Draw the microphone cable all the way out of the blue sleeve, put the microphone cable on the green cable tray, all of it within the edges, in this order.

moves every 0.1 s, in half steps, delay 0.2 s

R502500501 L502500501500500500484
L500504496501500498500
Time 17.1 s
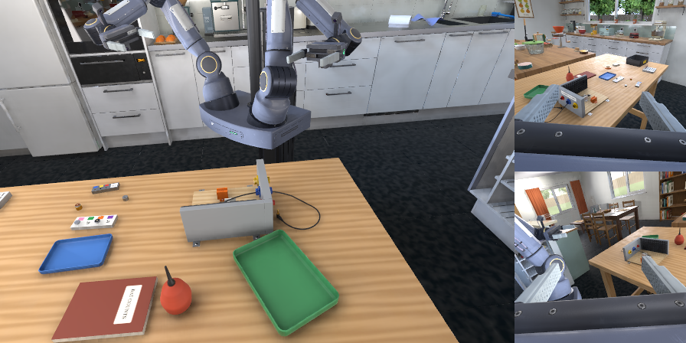C535 R406534496583507444444516419110e403502587 L536546460429508430430507572110e524493530

L498510486500500496468
R500498500 L495522467500500491500
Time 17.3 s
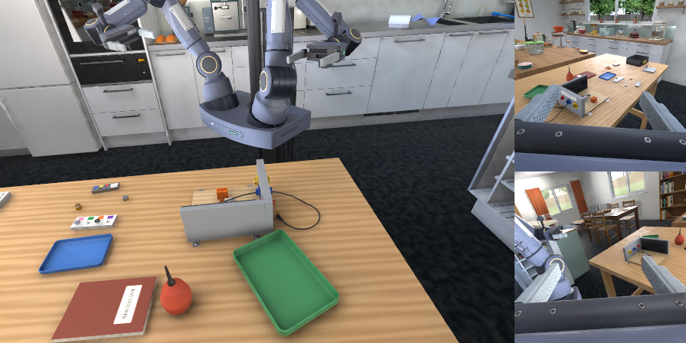C535 R407534496583507444444516419110e403502587 L536547460429508430430507571109e524493530

L492534450502502486473
L488546433503502479500
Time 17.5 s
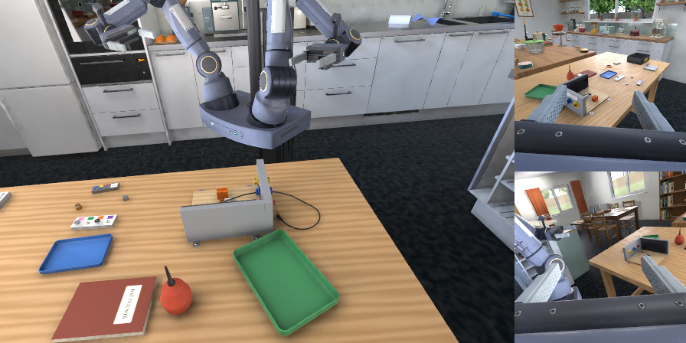C535 R406534497583507444444516419110e403502587 L535548458429509430431509571081e524493530

L485556421503502475482
L483562411504502471500
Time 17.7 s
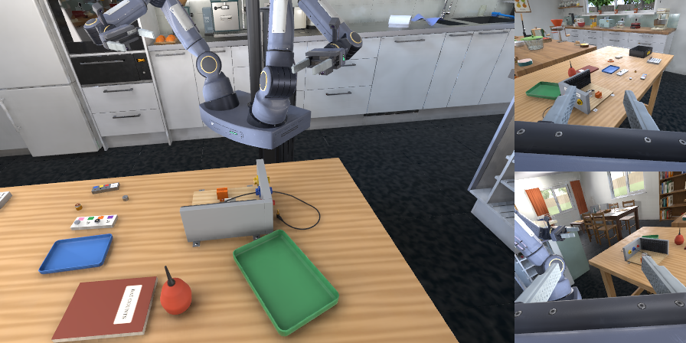C535 R406534496583507444444516419110e403502587 L534552452429514431432513572061e527492527

L485562412504500471483
L487562413502500470500
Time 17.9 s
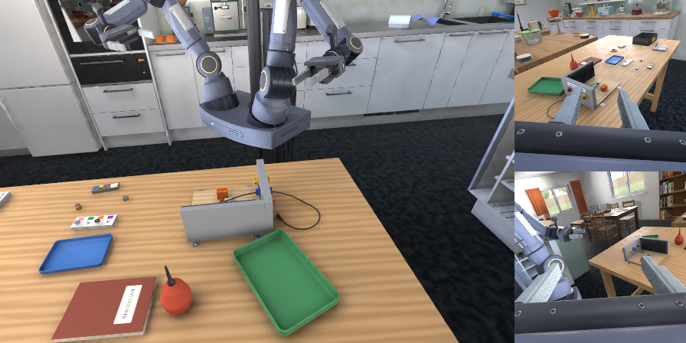C535 R406534496583507444444516419110e403502587 L532559443430522432435519573046e531491522

L486564410502502470496
L486562410502502470500
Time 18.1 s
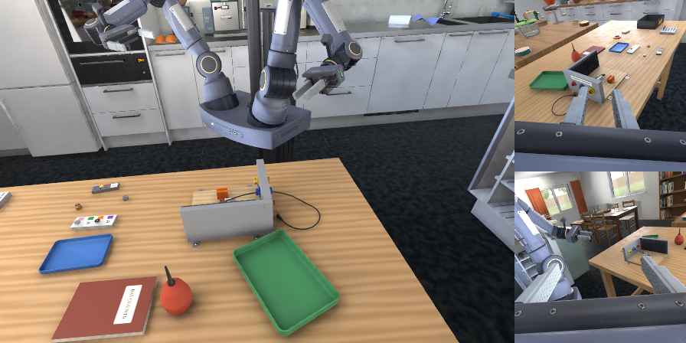C535 R406534496583507444444516419110e403502587 L530565433432530433437524574030e534491515

L487560413502500472500
L487560413502500472500
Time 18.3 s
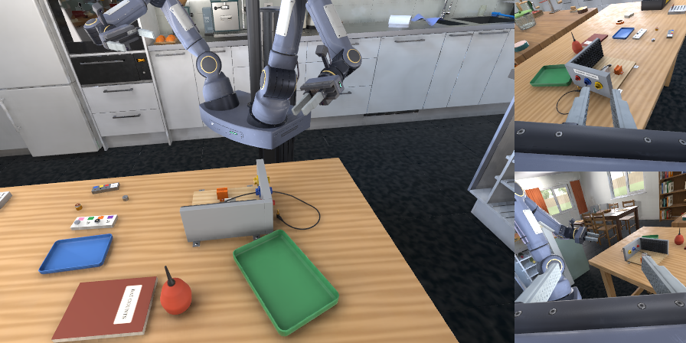C535 R406534496583507444444516419110e403502587 L528572423435538434442530575027e538491507

L488562411502500470500
L487562417503500475500
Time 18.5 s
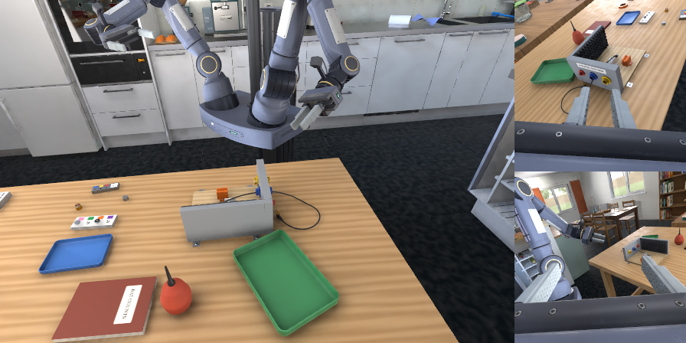C535 R406534496583507444444516419110e403502587 L527579414439545435445536576027e540492499

L485562427501500478500
L486558443501500483500
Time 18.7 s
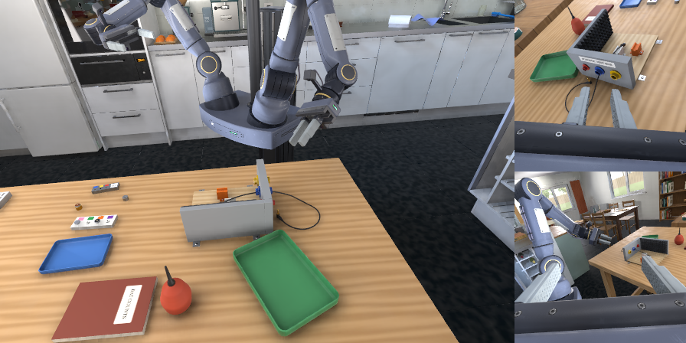C535 R406534496583507444444516419110e403502587 L525586404443551436450540576027e541493489

L487550461
L491538476500500496500
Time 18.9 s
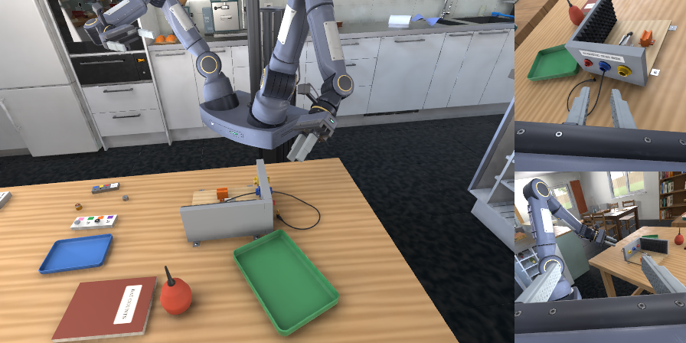C535 R406534496583507444444516419110e403502587 L523592397447556436453543577027e541495480

L495524487
L498510495
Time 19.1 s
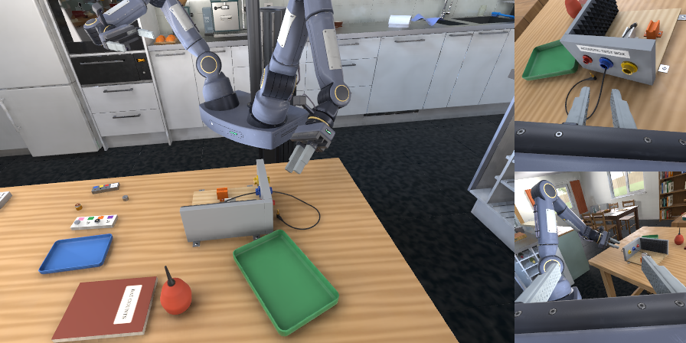C535 R406534496583507444444516419110e403502587 L522598393448557437454544577027e540498473

hold
hold
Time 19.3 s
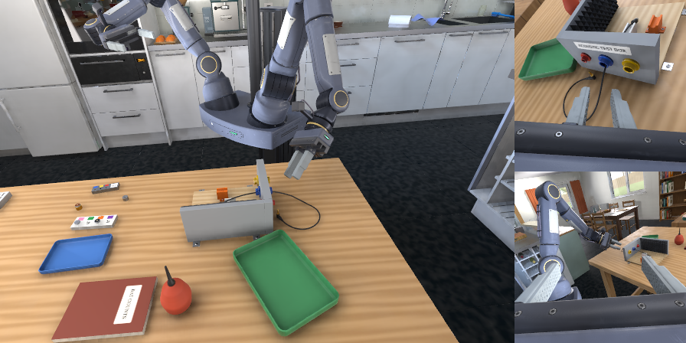C535 R406534496583507444444516419110e403502587 L521600392448558437455545577027e540499469

hold
hold
hold
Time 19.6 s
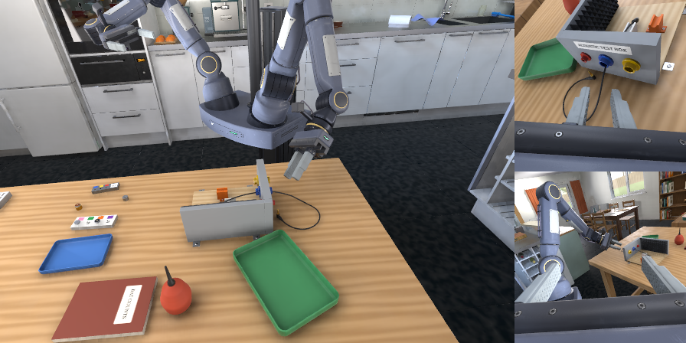C535 R406534496583507444444516419110e403502587 L521600392448557436455545577027e540500469

L501498503
hold
L501498503
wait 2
L496502498
L493508492
L487518485
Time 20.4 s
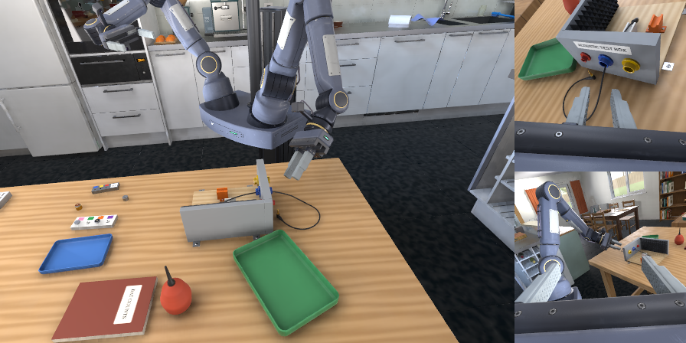C535 R406534496583507444444516419110e403502587 L521600392448557436455545577027e540500469

L481524478
L478528475
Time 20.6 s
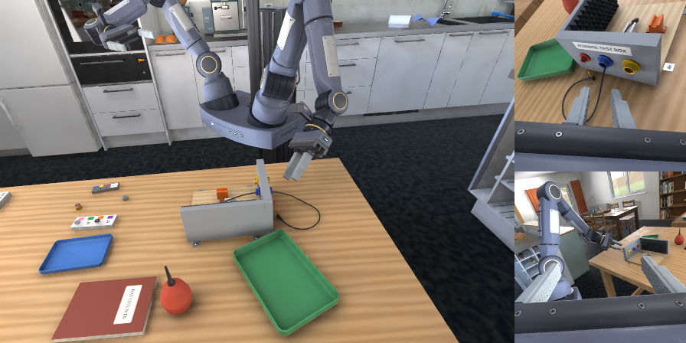C535 R406534496583507444444516419110e403502587 L520601391448557436455545577027e540500468

L480526476
L486518483
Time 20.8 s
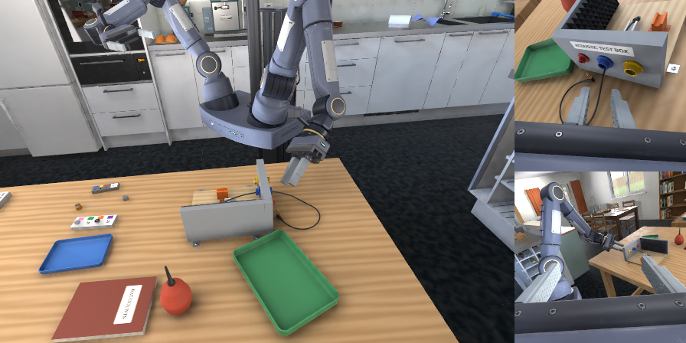C535 R406534496583507444444516419110e403502587 L518604389448558437455545577027e539502464

L492510490
L497504497
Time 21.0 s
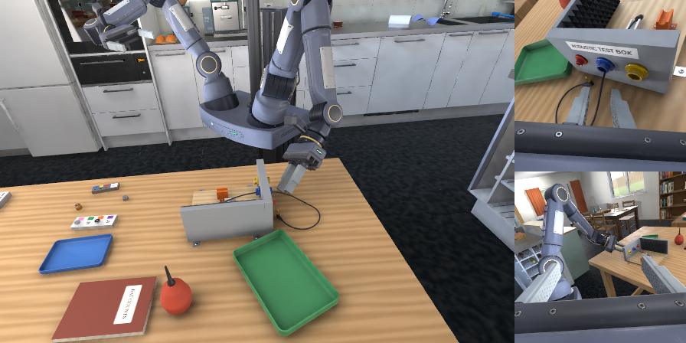C535 R406534496583507444444516419110e403502587 L516607386448558437455545577027e538504460

L500500500
hold
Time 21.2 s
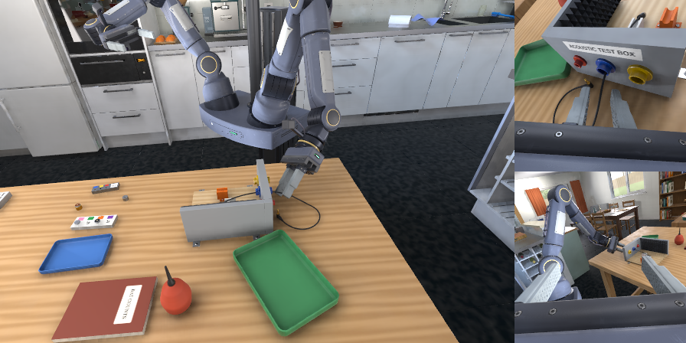C535 R406534496583507444444516419110e403502587 L514608384448558437455545577027e538505458

L501498503500498500472
hold
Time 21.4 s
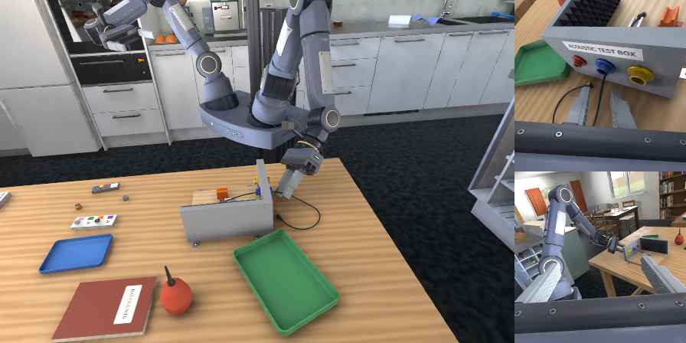C535 R406534496583507444444516419110e403502587 L514608384448557436455545577027e537506457

L499498502
hold
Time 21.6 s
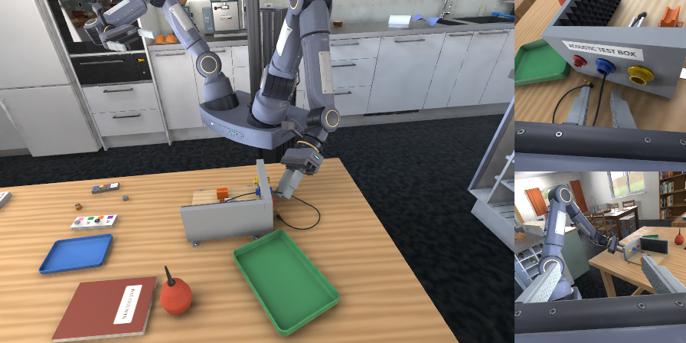C535 R406534496583507444444516419110e403502587 L514609384449558436454545577027e537505458

hold
hold
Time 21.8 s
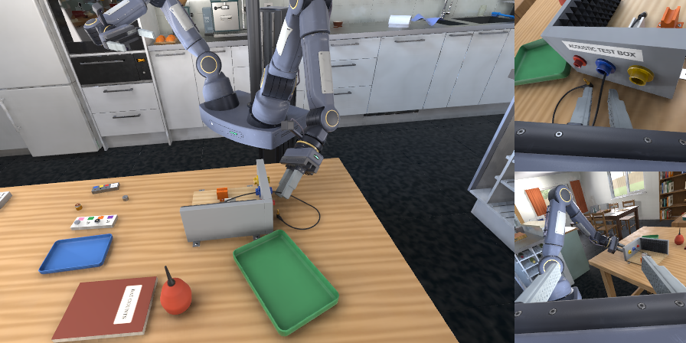C535 R406534496583507444444516419110e403502587 L514608384449558436454545577013e537505458

L502498501
L508496501
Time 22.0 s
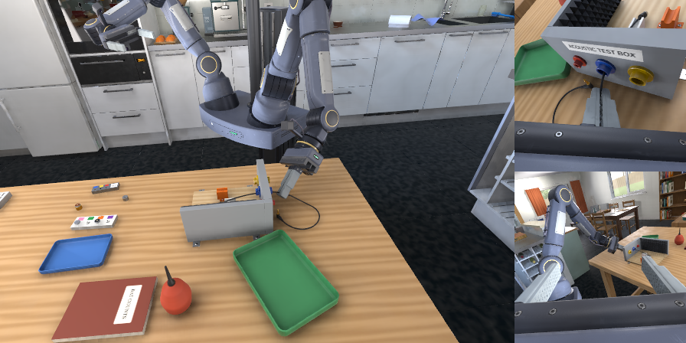C535 R406534496583507444444516419110e403502587 L514608384449558436454545577001e537505458

L514492502
L525486503
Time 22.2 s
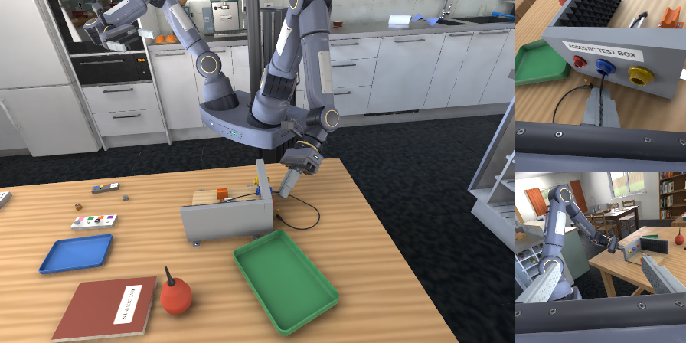C535 R406534496583507444444516419110e403502587 L514608384449558436454545577001e537505458

L536484503
L549480503
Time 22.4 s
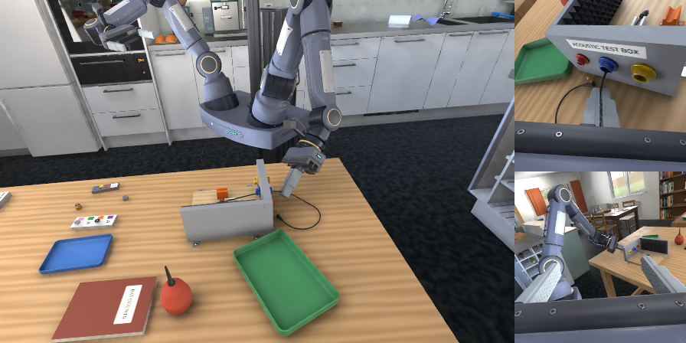C535 R406534496583507444444516419110e403502587 L516607384449557436454545577001e538505458

L565478503
L579478505
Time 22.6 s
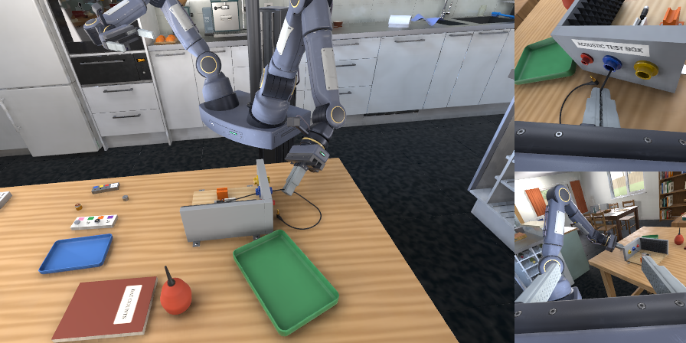C535 R406534496583507444444516419110e403502587 L518606384447557437455544578001e538505459

L595476508
L576468512501498503500
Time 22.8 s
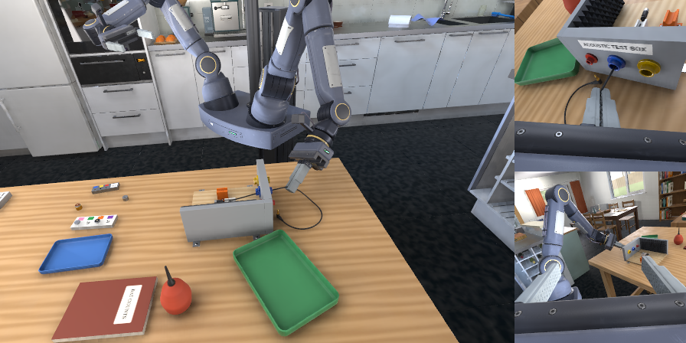C535 R405534496583507444444516419110e403502587 L520604384446557438456544578001e539504460

R497500501 L552468506500498504500
L540462505501496507500
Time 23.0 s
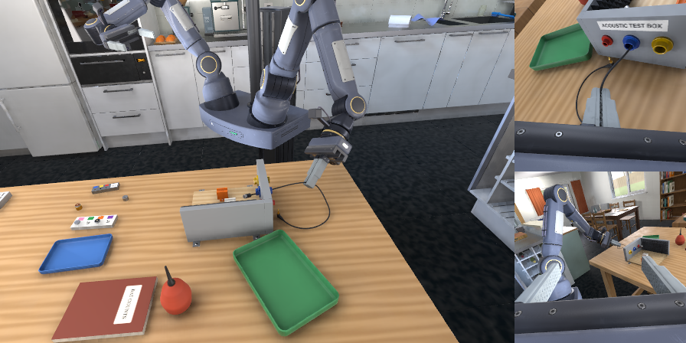C535 R407534496583507445444516418110e403502587 L533601385449557436454544577001e541503462

R497500503 L541456506503494508500
L543452506504494511500
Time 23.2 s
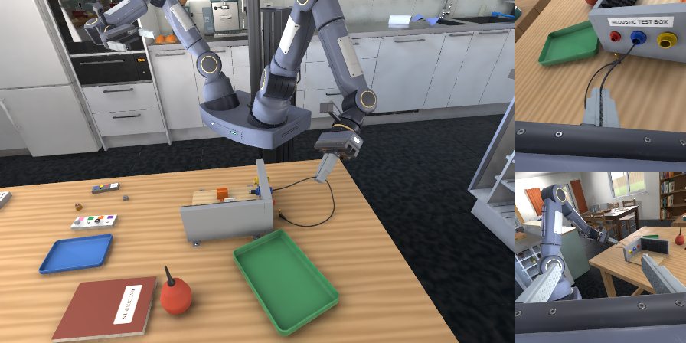C535 R407534496583507444444516419110e403502587 L538597386448557436452543577001e542503464

L548446506504494511500
L538444504505492513500
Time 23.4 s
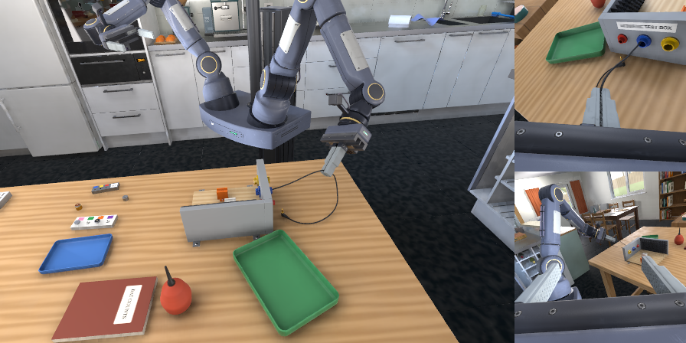C535 R406534496583507444444516419110e403502587 L542593386448556436449540576001e542502466

L522438499506490516500
L503434493508488521500
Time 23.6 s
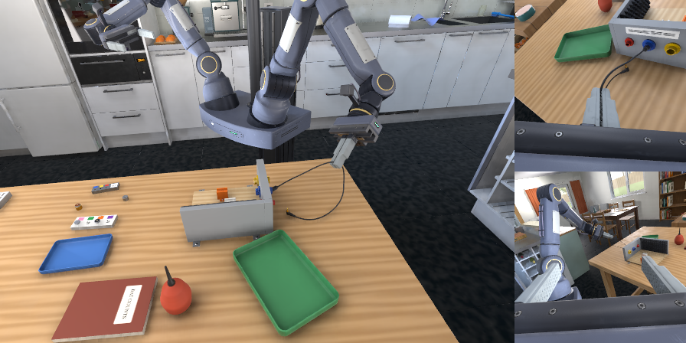C535 R407534496583507444444516419110e403502587 L547587386447555435446537576001e542501468

L486426487509486524500
L470422484509484528500
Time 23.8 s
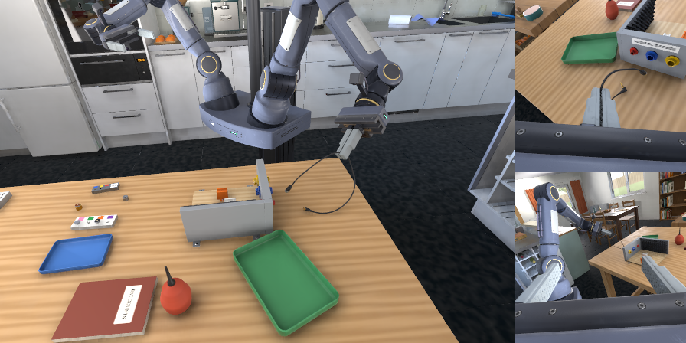C535 R407534496583507444444516419110e403502587 L549580386446553435440531574001e542500470

L461418480510482531500
L457416478512482532500
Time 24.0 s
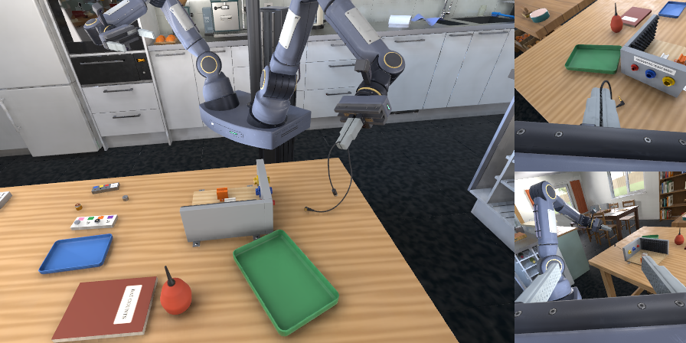C535 R407534496583507444444516419110e403502587 L546572384445550433434522572001e542498474

L456414476512482532500
L461418476511482529500
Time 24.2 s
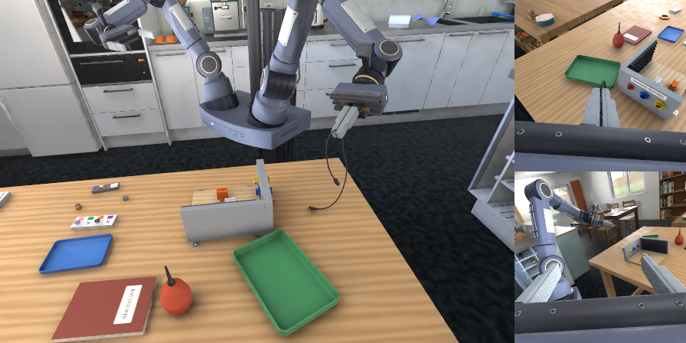C535 R407534496583507444444516419110e403502587 L542563382444547432427511567001e541496479

L464430477510484526500
L468444473509488524500
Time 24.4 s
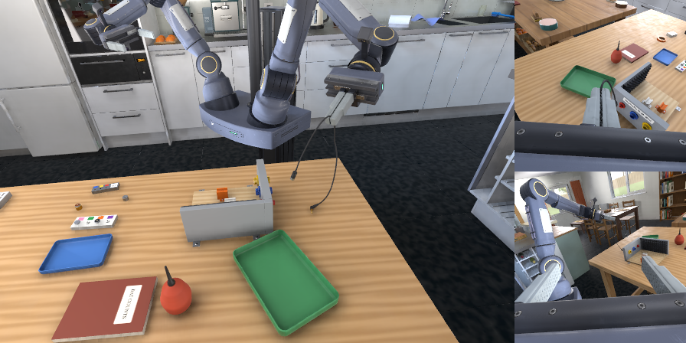C535 R407534496583507444444516419110e403502587 L537554379443544430422499563001e541495483

L475464469506490520500
L480482462504492515500
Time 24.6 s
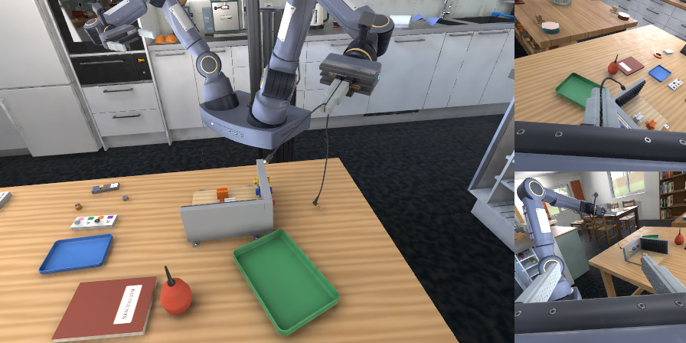C535 R407534496583507444444516419110e403502587 L533547376443541428419489558001e541494486

L481492454505492513500
L479496440505492513500
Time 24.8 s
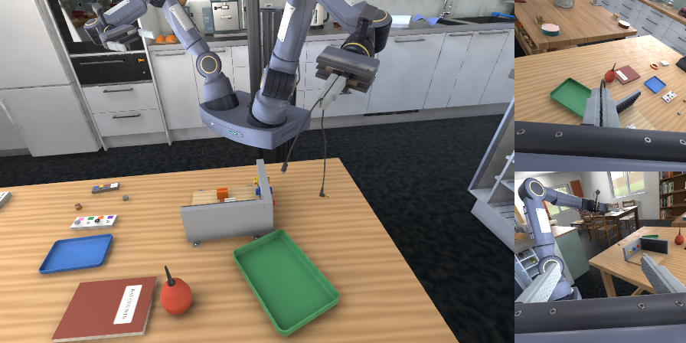C535 R407534496583507444444516419110e403502587 L531544372443539427418482555001e541494485

L477498428506490516500
L473498420507488519500
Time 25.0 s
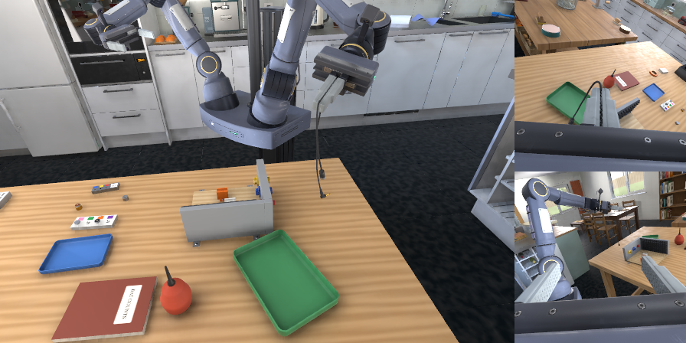C535 R407534496583507444444516419110e403502587 L528544366443538427418477552001e541495481

L470496412506488520500
L466496406508486521500
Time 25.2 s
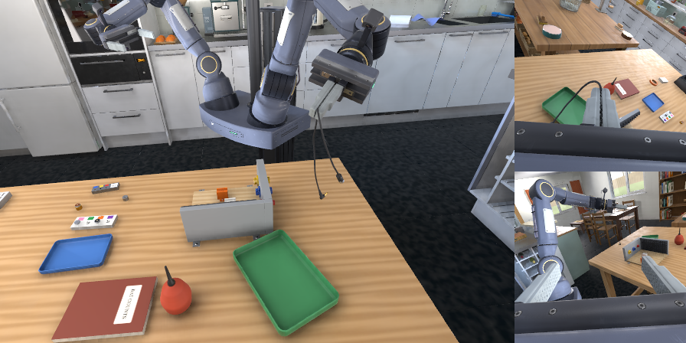C535 R407534496583507444444516419110e403502587 L526544358444536426417471548001e540497475

L467498404508486521500
L467496404507486523500
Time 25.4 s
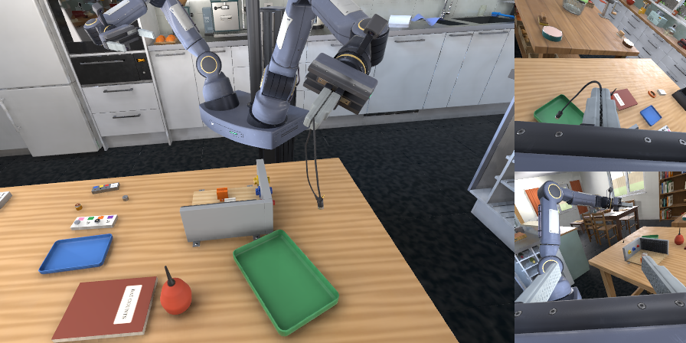C535 R407534496583507444444516419110e403502587 L522544348444534424418463544001e538500467

L468498405507486523500
L471496413506488520500
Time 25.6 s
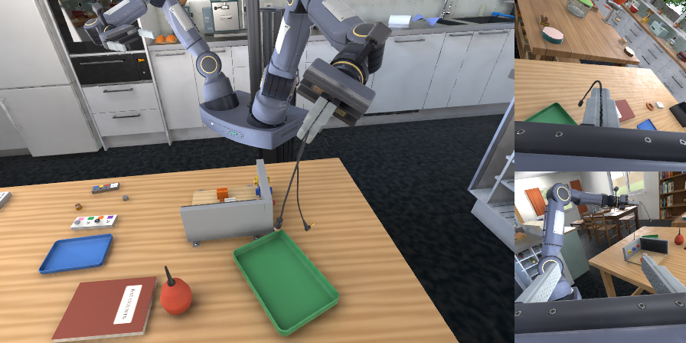C535 R407534496583507444444516419110e403502587 L518544337446532423419455538001e536504459

L475496419505488518500
L478496431506490516500
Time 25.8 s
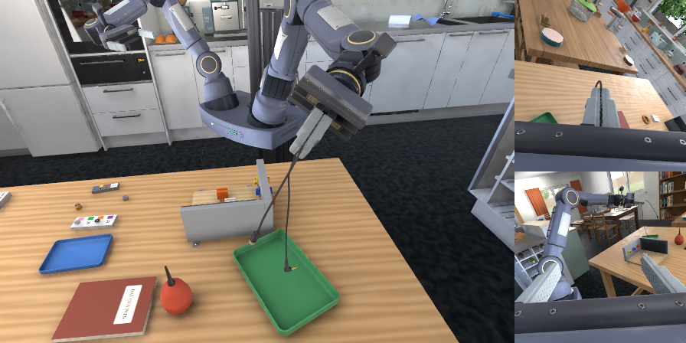C535 R407534496583507444444516419110e403502587 L515544327447530421422447533001e533509451

L481498445505492513500
L488496459502494510500
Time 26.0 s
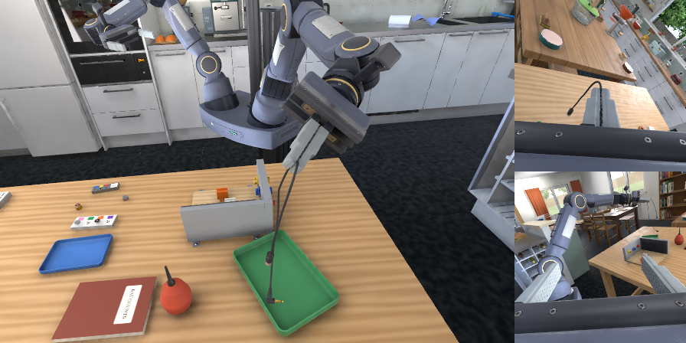C535 R407534496583507444444516419110e403502587 L512543318448529420424442528001e531516444

L493496473501494507500
L496496485
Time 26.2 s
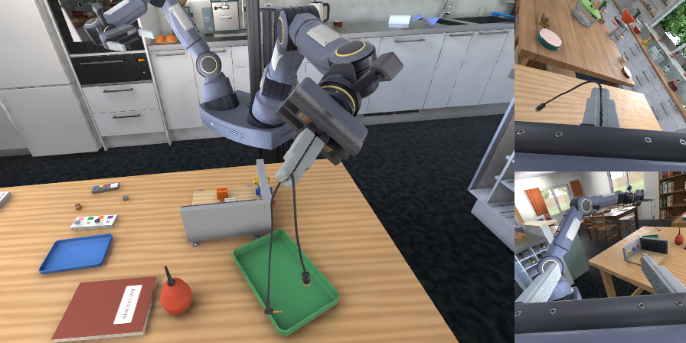C535 R407534496583507444444516419110e403502587 L510544313448528419426438525001e528521439

L495496491
L499496497
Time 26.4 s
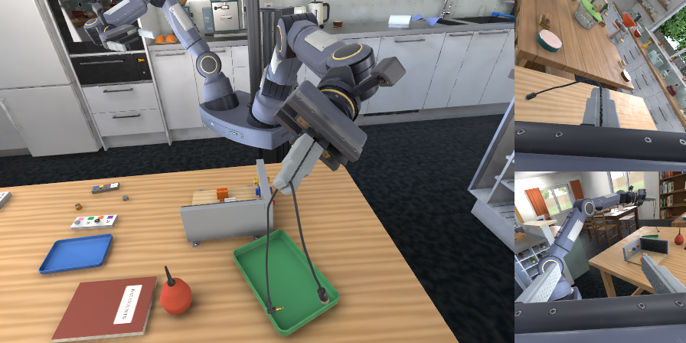C535 R407534496583507444444516419110e403502587 L509544310449528418427436523001e527525436

hold
hold
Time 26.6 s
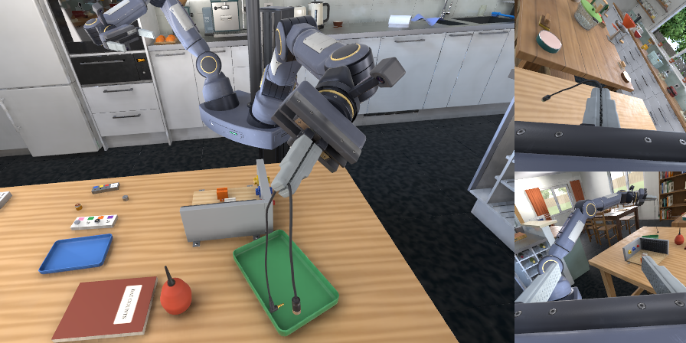C535 R407534496583507444444516419110e403502587 L509543309450528418427436523001e527527435

hold
hold
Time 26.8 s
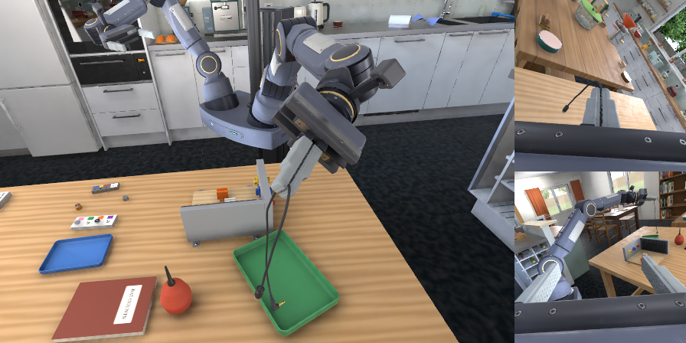C535 R407534496583507444444516419110e403502587 L509543309450528418427436524001e527527435

hold
hold
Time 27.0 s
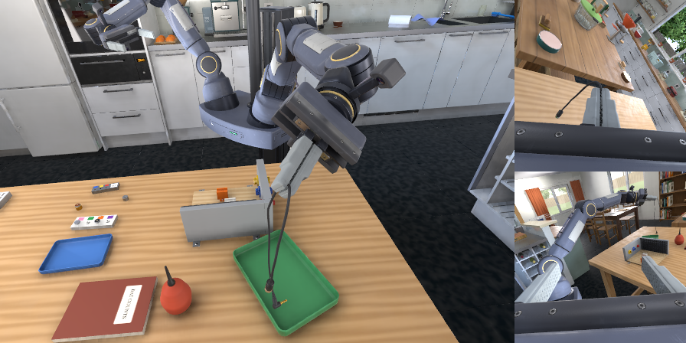C535 R407534496583507444444516419110e403502587 L509543309450528418427436524001e527527435

hold
hold
